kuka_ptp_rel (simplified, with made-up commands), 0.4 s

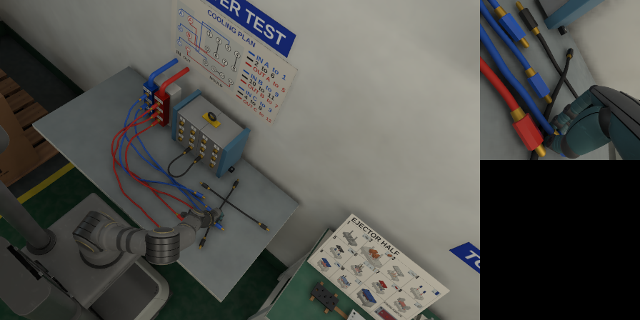R joints 77 53 45 123 25 -24 -85, 439 -210 13, 3 -24 -97, 100 -3 4, 6, tips 11 26 105, 18 41 105, 3 49 105. Torso joints 575. Base. Camera -76 -409 1392, 50 19 -84, 61 -77 19

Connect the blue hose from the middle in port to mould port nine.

PTP_REL {A1 -0.88, A2 -5.01, A3 1.09, A4 2.01, A5 3.45, A6 1.31, A7 0.90}
GRIP(0.0)
SET_thumb({thumb_x -0.2, thumb_y -1.7, thumb_z 0.5})
SET_index({index_x -0.1, index_y 1.2, index_z 0.6})
SET_middle({middle_x 0.6, middle_y -1.0, middle_z -0.4})
